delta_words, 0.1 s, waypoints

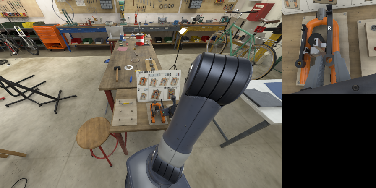R 181 605 425, -18 80 58, 95 0 30, 20. Camera 726, 0 71 71, 100 0 0

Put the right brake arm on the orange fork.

R right 3 down 29 near 1 tipaway 0 close 20
